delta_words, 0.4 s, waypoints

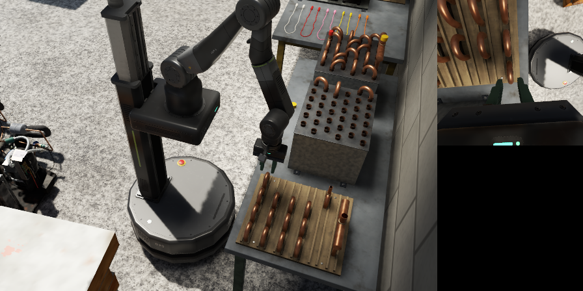R 178 1159 965, 0 100 0, -94 0 34, 30. Base. Camera 1254, 0 73 68, 100 0 0

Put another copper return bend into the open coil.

R down 55 away 2 tipaway 0 B500500500
